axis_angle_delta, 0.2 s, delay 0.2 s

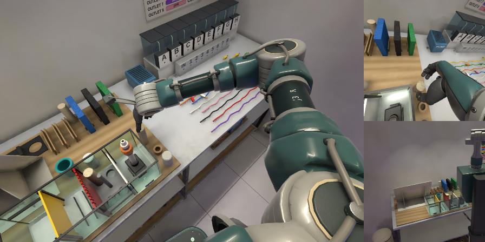R 529 -74 154, -7 30 -95, 93 -33 -17, 45, tips 15 17 124, 23 77 125, 6 77 125, -10 40 66, -21 39 60. Base. Head -28 54. Camera 118 -38 703, 51 -27 -82, -47 -88 0

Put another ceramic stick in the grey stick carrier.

position: 0.0 0.0 -0.4; rotation: -0.26 -0.73 -0.63 0.1; gripper: 4.5; thumb: 0.0 0.0 0.0; index: 0.0 0.0 0.0; ring: 0.0 0.0 0.0; little: 0.0 0.0 0.0
base: 0.0 0.0 0.0
